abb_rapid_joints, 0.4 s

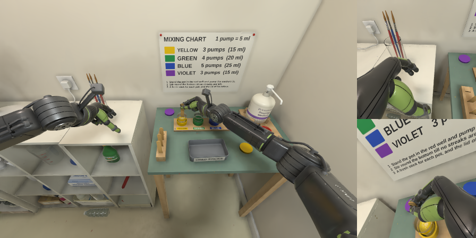R joints 60 24 -67 66 54 -20 81, 695 -22 116, 23 85 -47, 96 -26 -1, 0, tips 15 40 124, 23 50 126, 6 52 125, -10 43 56, -22 42 51. L joints 79 69 -78 124 50 -68 101, 500 246 194, 23 -40 -89, -86 -51 0, 80, tips 15 1 124, 24 -94 125, 6 -94 125, -10 -40 66, -21 -39 60. Torso joints 453. Base. Head 0 43. Camera 107 1 578, 73 0 -68, 0 -100 0
T_ROB_R: MoveAbsJ [59.9,23.8,-66.5,66.1,53.9,-20.0,80.7], vmax, fine, tool0;
T_ROB_R: g_MoveTo 0.0;
T_ROB_R: Set_thumb [15.1,39.6,124.5];
T_ROB_R: Set_index [23.3,50.4,125.8];
T_ROB_R: Set_middle [5.5,52.5,124.9];
T_ROB_R: Set_ring [-10.2,42.7,55.6];
T_ROB_R: Set_little [-22.1,42.1,51.1];
T_ROB_L: MoveAbsJ [79.2,69.2,-77.6,124.4,50.4,-68.4,100.9], vmax, fine, tool0;
T_ROB_L: g_MoveTo 79.5;
T_ROB_L: Set_thumb [15.0,0.5,124.4];
T_ROB_L: Set_index [24.2,-93.9,125.1];
T_ROB_L: Set_middle [6.4,-94.2,125.5];
T_ROB_L: Set_ring [-10.0,-40.2,66.0];
T_ROB_L: Set_little [-21.3,-38.9,59.6];
Set_torso [453.4];
Set_base [0.0,0.0,0.0];
Set_head [0.1,43.0];

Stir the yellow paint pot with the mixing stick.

T_ROB_R: MoveAbsJ [55.5,25.8,-62.1,73.5,44.9,-23.8,86.6], vmax, fine, tool0;
T_ROB_R: Set_thumb [18.0,55.0,119.1];
T_ROB_R: Set_index [21.1,41.8,122.6];
T_ROB_R: Set_middle [5.3,46.6,122.1];
T_ROB_R: Set_ring [-10.4,42.7,55.6];
T_ROB_R: Set_little [-21.7,42.1,51.2];
T_ROB_L: MoveAbsJ [79.2,69.2,-77.6,124.5,50.4,-68.4,100.9], vmax, fine, tool0;
T_ROB_L: g_MoveTo 79.7;
T_ROB_L: Set_thumb [15.1,1.0,124.3];
T_ROB_L: Set_index [24.2,-94.0,125.1];
T_ROB_L: Set_middle [6.4,-94.3,125.5];
T_ROB_L: Set_ring [-10.0,-40.3,65.8];
T_ROB_L: Set_little [-20.9,-38.9,59.1];
Set_base [0.0,0.1,0.0];
